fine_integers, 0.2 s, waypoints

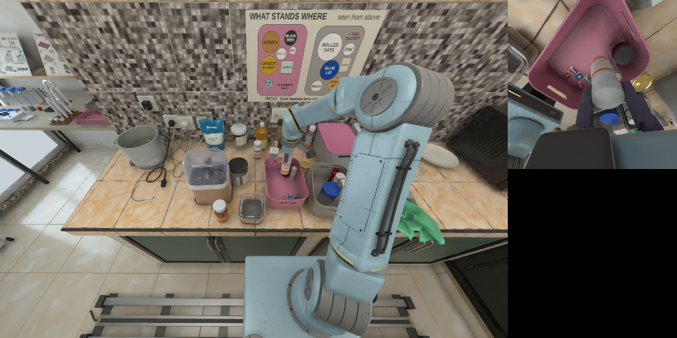R 529 45 1039, -1 0 -100, 88 -48 -1, 39. Base. Head 0 49. Camera 18 185 1557, 66 0 -75, 0 -100 0
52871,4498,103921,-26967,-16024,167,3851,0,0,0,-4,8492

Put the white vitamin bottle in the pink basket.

52832,4488,100155,-26991,-16021,128,96,0,-1,0,-8,8491
